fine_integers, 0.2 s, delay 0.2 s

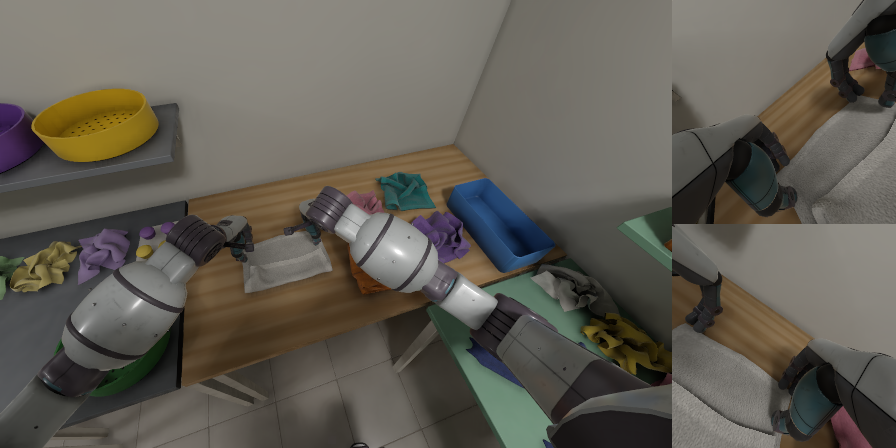R 652 1 36, -1 0 -100, 98 20 -1, 35, tips 22 30 153, 30 86 155, 6 86 155. L 619 211 35, 3 1 -100, -100 6 -3, 35, tips 21 -30 153, 30 -85 155, 6 -86 154. Base. Head -7 51. Camera 155 -9 695, 62 -8 -78, -12 -99 0
65234,147,3596,-19819,-24321,117,3524,2156,3031,15293,2988,8585,15474,560,8605,15450,61927,21059,3530,-21427,22647,-219,3544,2142,-2984,15345,2994,-8549,15490,591,-8587,15444,0,0,0,-1217,8939

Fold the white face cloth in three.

65453,388,1925,-19833,-24329,76,3519,2152,3041,15294,2994,8611,15486,557,8584,15443,61954,20967,1672,-21417,22632,-238,3547,2162,-2991,15347,2990,-8630,15469,594,-8651,15376,-7,12,-1,-1220,8939
